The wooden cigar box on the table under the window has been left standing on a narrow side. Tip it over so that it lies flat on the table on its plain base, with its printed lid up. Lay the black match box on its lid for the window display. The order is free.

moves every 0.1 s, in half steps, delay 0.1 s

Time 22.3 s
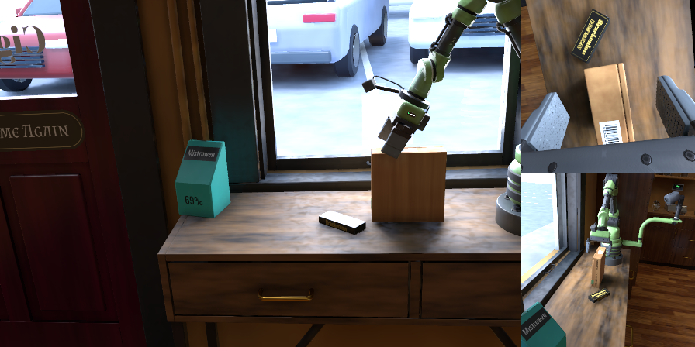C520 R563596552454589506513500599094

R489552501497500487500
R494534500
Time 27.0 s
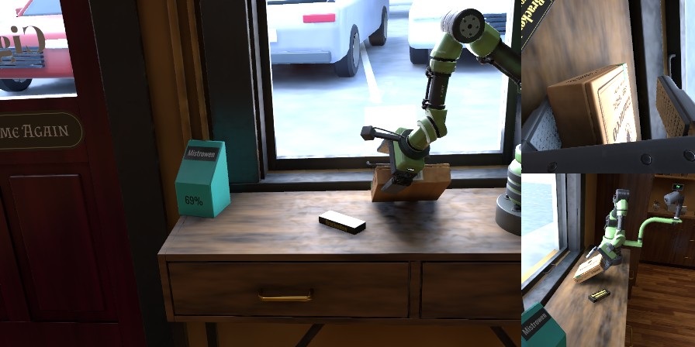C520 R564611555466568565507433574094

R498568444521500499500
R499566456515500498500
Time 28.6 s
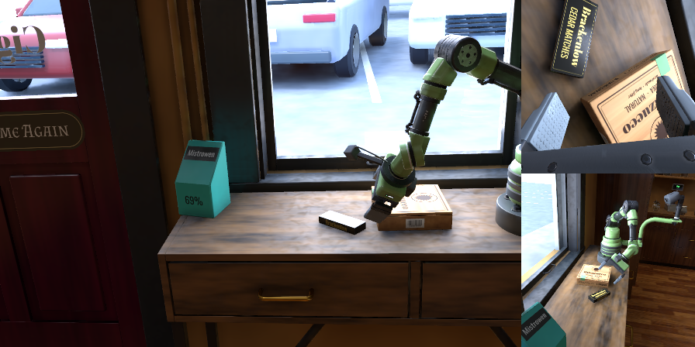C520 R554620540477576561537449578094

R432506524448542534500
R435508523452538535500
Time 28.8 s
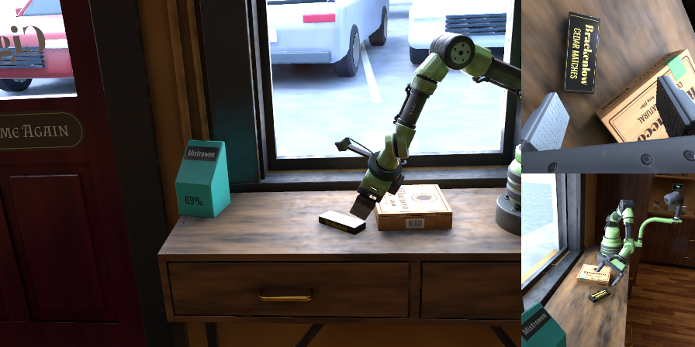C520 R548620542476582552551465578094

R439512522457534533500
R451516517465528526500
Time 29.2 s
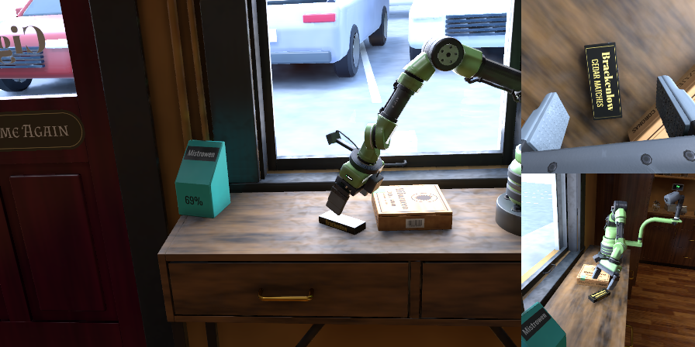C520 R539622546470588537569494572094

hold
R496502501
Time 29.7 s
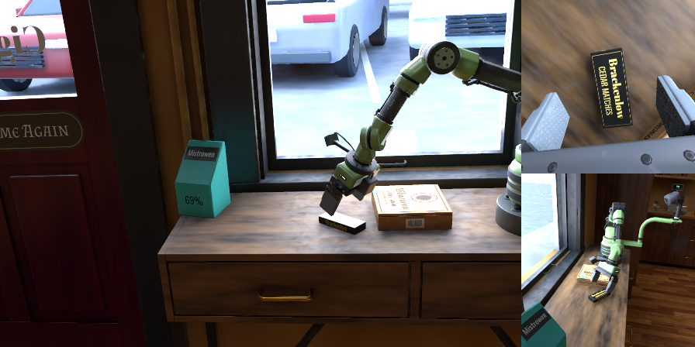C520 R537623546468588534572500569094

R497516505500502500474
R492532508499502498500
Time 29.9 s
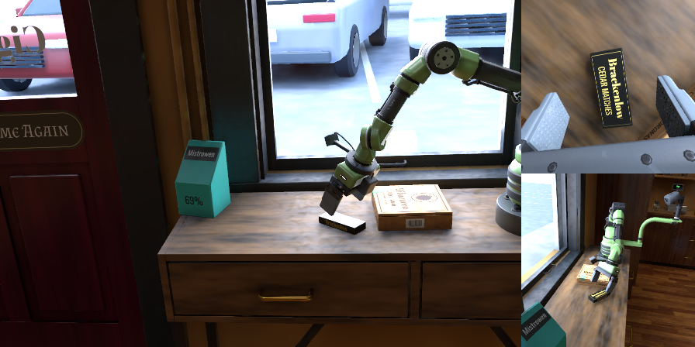C520 R537623546468588534572500569094

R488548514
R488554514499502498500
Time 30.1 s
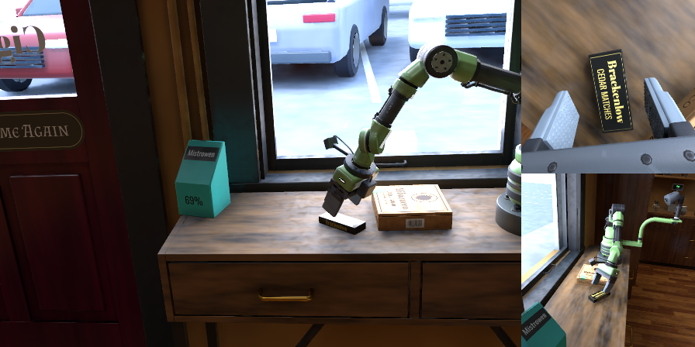C520 R536626547469589534573500569068

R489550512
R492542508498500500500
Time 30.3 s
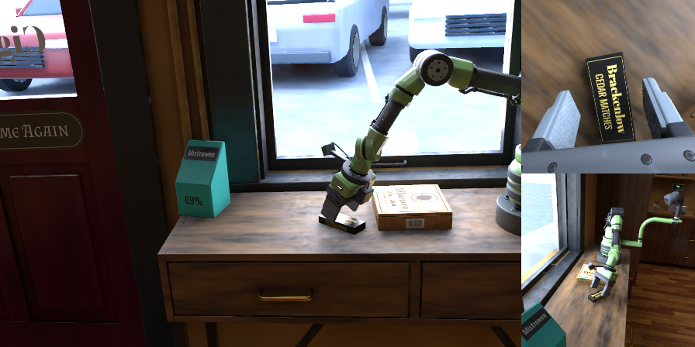C520 R535631548469589533573499568068

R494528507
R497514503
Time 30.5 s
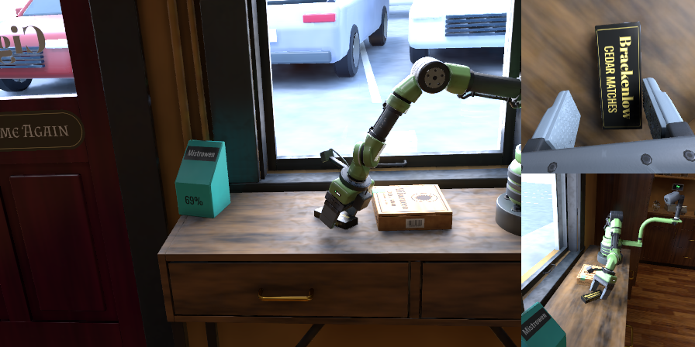C520 R534634549470589533573499568068

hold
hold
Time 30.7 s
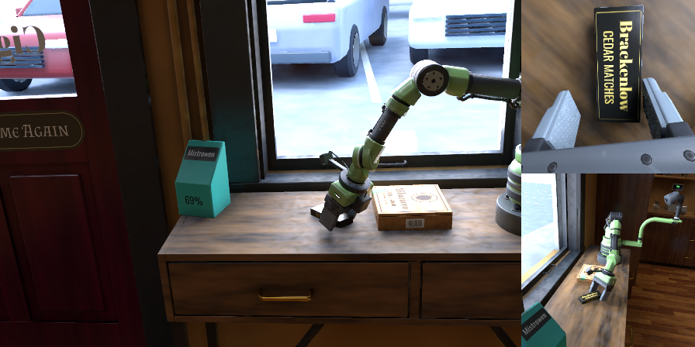C520 R534635549470589533573500568068

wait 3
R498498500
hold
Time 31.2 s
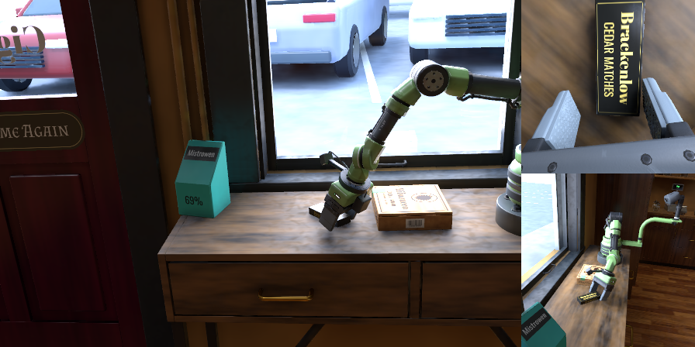C520 R534635549469589533573500569068

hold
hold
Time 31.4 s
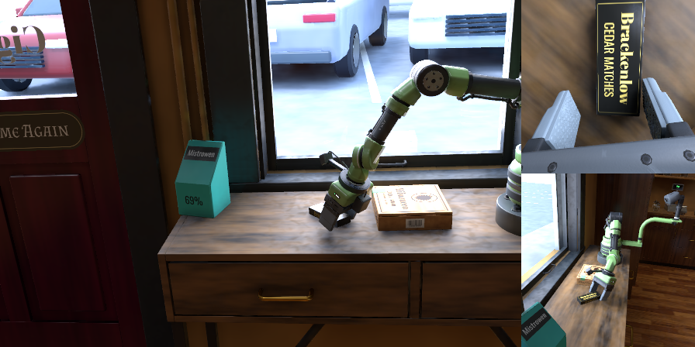C520 R534635549469589533573500569068

hold
R497494514500508500500
R495490528502514500500
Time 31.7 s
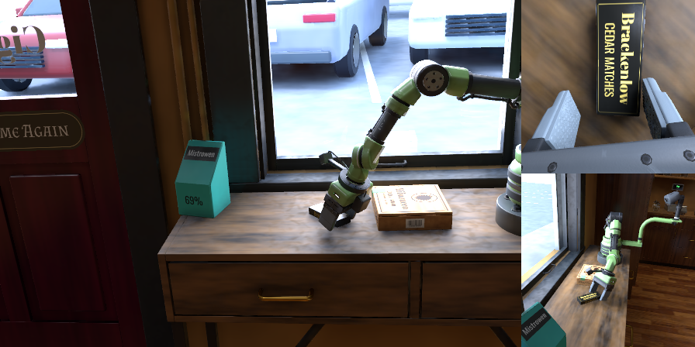C520 R534635549469589533573500569068

R490490541501522502500
R485496546503526503500
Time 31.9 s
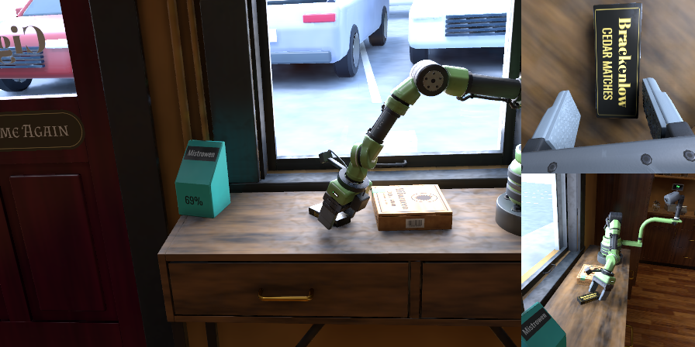C520 R533634551470589534575500566068

R481504545501522502500
R480508538
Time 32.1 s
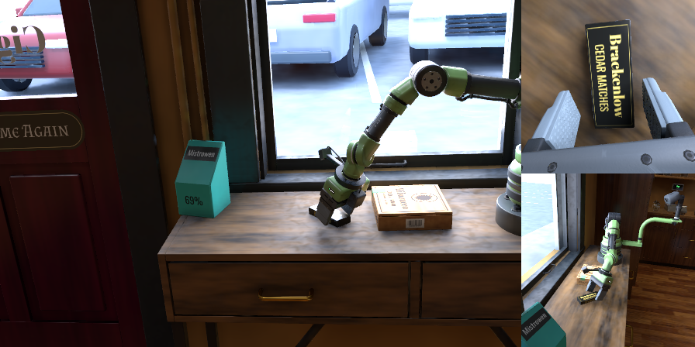C520 R532634554472589536579500561068

R485508525
hold
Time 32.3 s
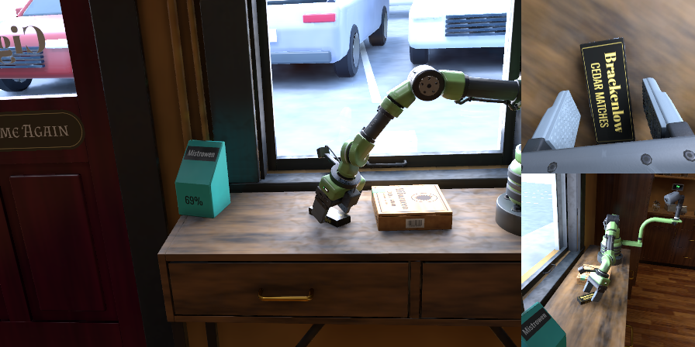C520 R531634558474589538582500557068

R497502505
hold
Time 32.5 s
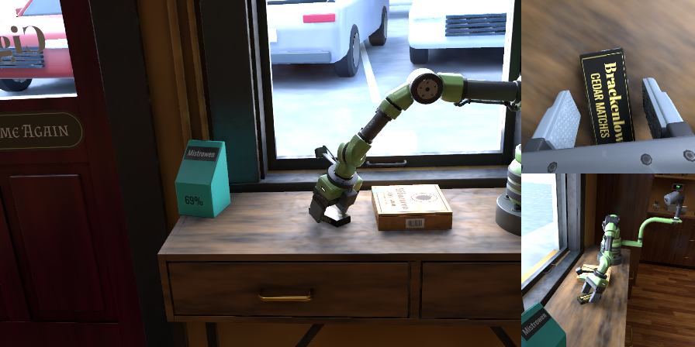C520 R530635560474589538583500556068

hold
hold
R500500500502500500471
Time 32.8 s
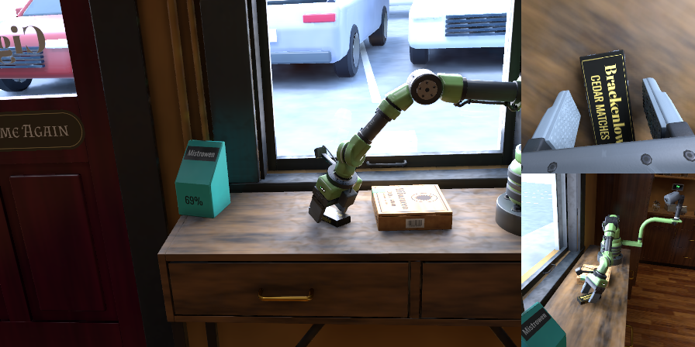C520 R530635560474589538583500556068

hold
hold
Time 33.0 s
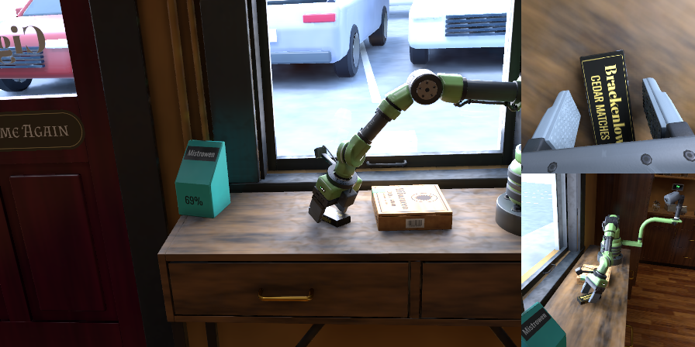C520 R530635560474588539583500556068

R500500500500500500500
hold
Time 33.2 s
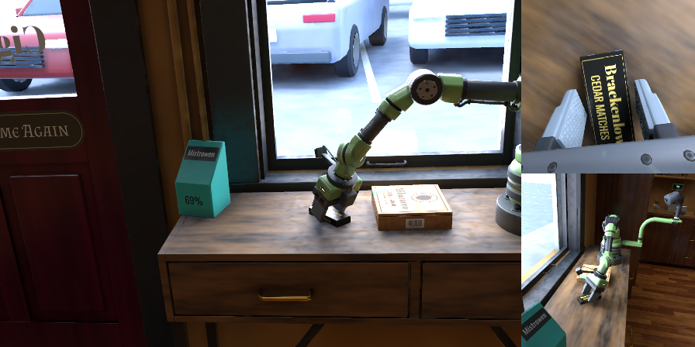C520 R530635560474588539583500556043

hold
R500490500
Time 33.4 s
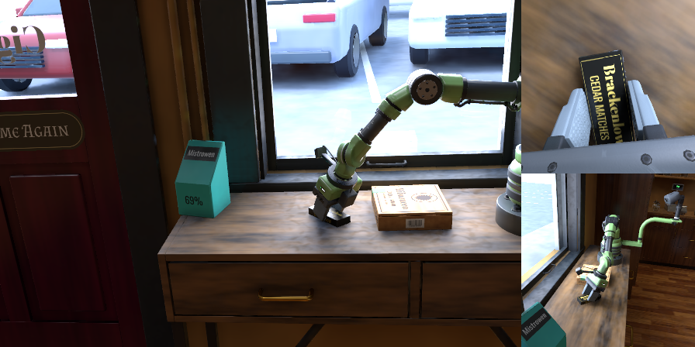C520 R530635560474588539583500556041

R500474500
R504452499500506502500
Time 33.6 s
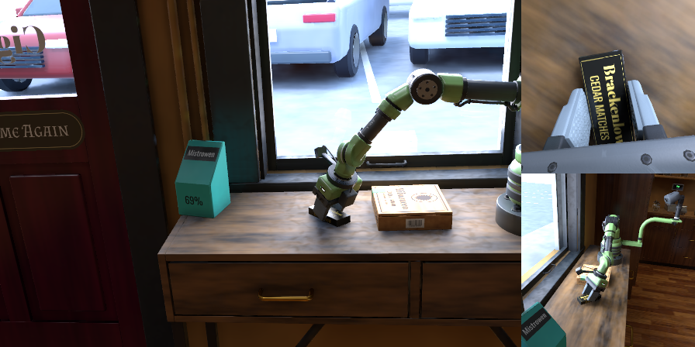C520 R530634560474588539583500556041

R515436500499516504500
R527434499497524503500
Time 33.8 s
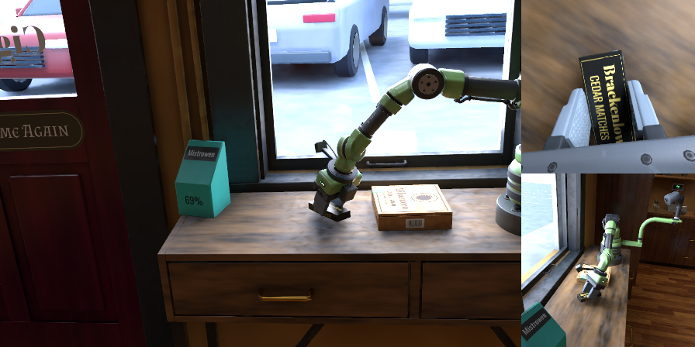C520 R530630560474588539584500555041

R537444499498528501500
R541462500496526499500
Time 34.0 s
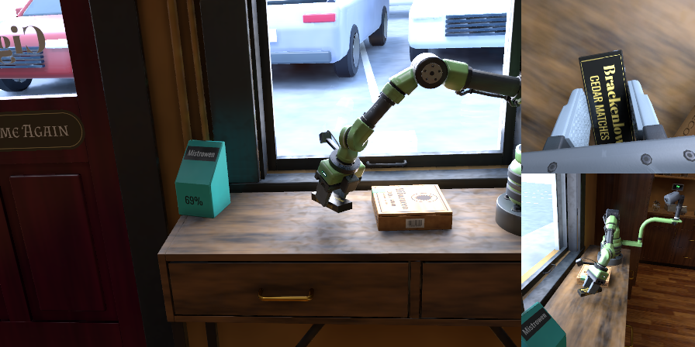C520 R532625560476588540587502549041

R537476499499522498500
R529488501499514498500
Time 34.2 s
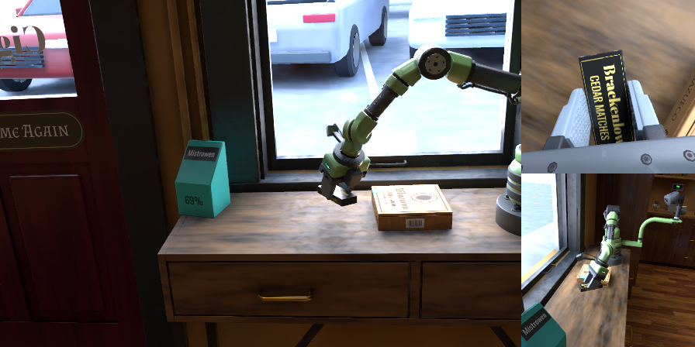C520 R536621560479589541591502542041

hold
hold
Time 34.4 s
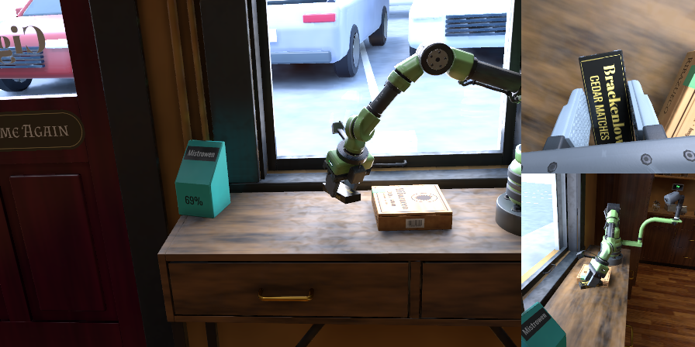C520 R538621559481589542592502539041

hold
hold
R515496500499508498496
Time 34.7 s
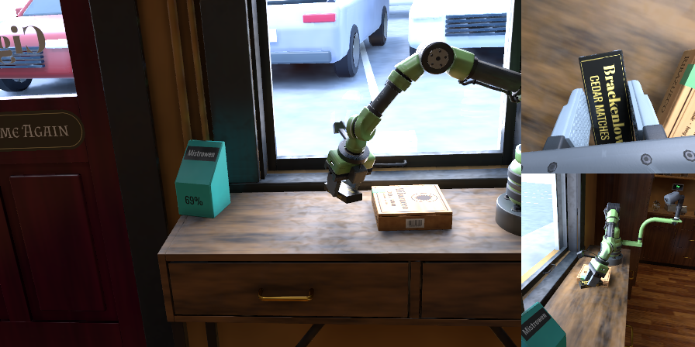C520 R538620560481589542592502538041

R531494499499516498500
R558490500497528497500
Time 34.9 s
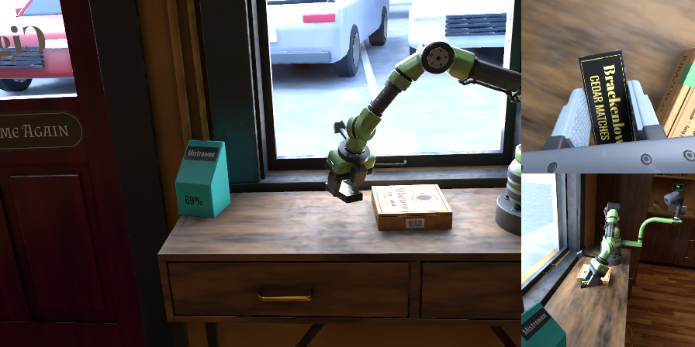C520 R539620560482589542593501536041

R577492498499536498500
R595492499501544496500
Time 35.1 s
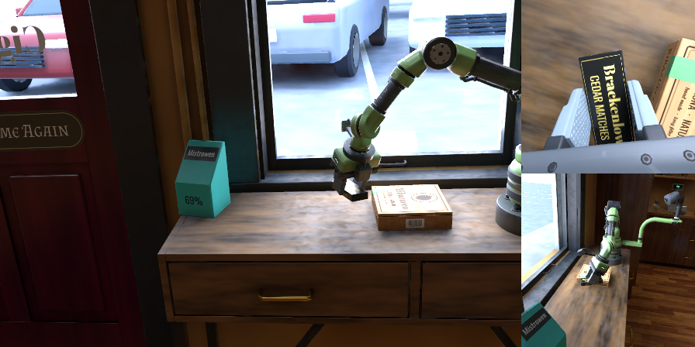C520 R544619559486590542596501529041

R604496497503548497500
R610500498502548499500
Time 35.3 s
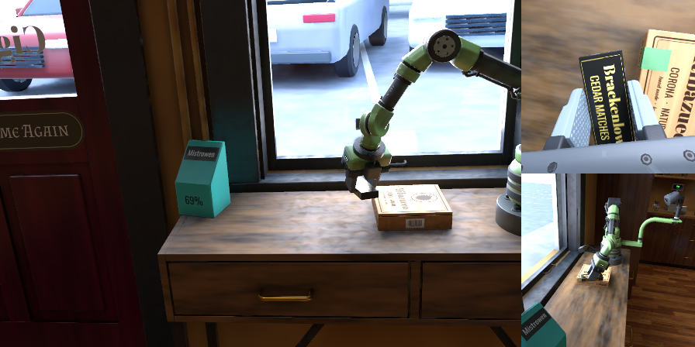C520 R552619559492590544599500517041

R608504498502546500500
R597512497502538500500
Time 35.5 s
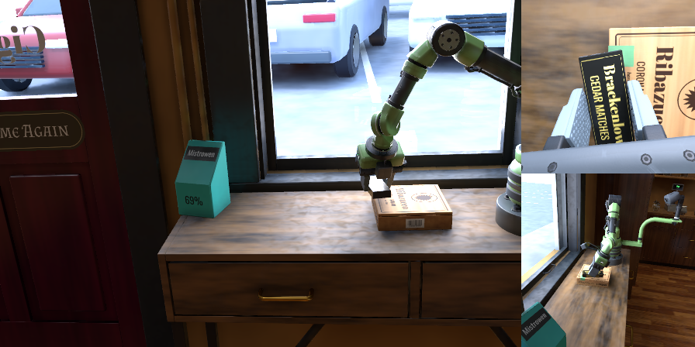C520 R561619559498589545600500504041

R581518497502528499500
R554526497502518499500
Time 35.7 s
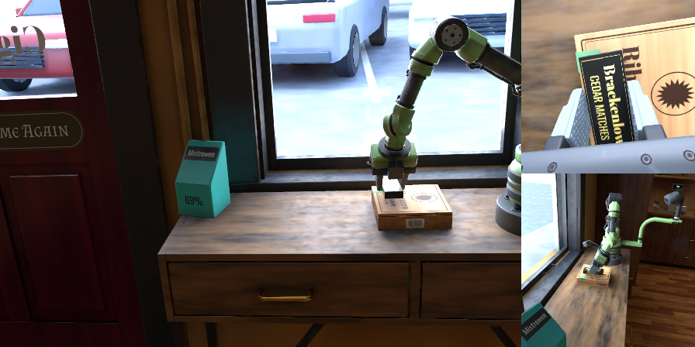C520 R568620559503589545600501493041

R532530498
R515524498
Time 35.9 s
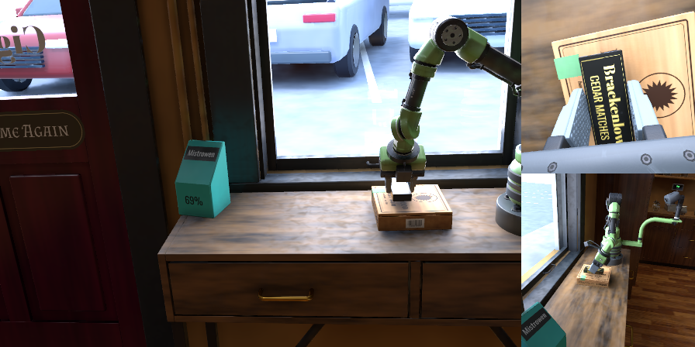C520 R573622559505589546599500488041

R506514500500500498500
hold
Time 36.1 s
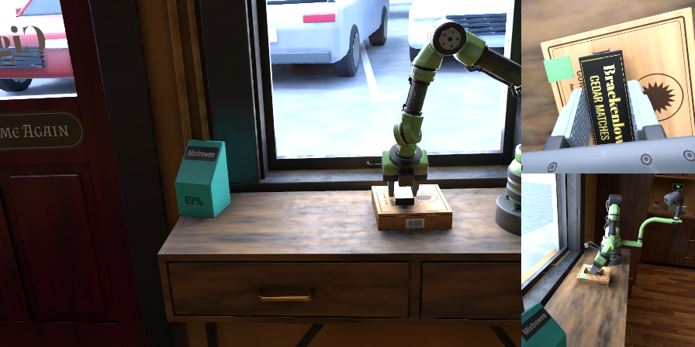C520 R574624559506589546599500487041

hold
hold
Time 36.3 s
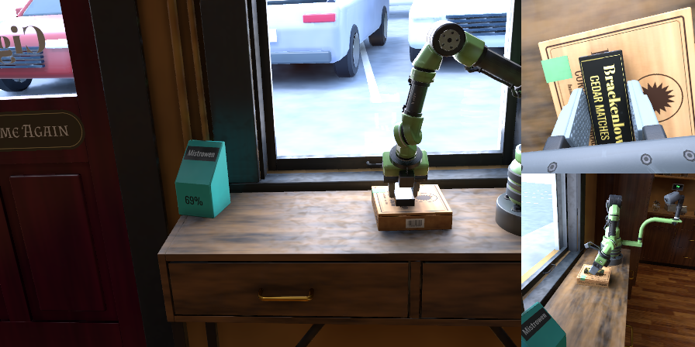C520 R574624559506589546599500487041

R500500500500500500540
R500500500500500500540
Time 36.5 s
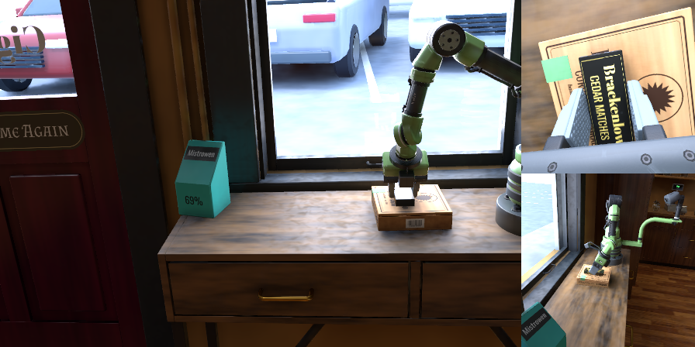C520 R574624559506589546599500487041

R500500500500500500540
R500500500500500500522
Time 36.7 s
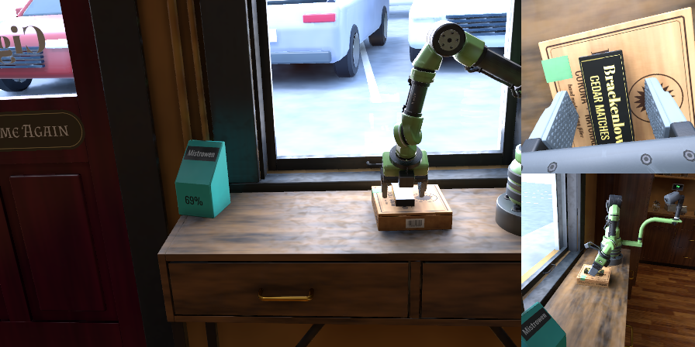C520 R574624559506588546599500487083

hold
hold
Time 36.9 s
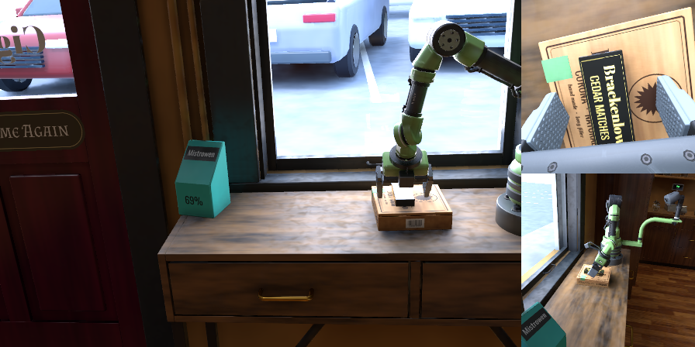C520 R574624559506588546599500487094

R500488498
R499470496
R498442491500500502500
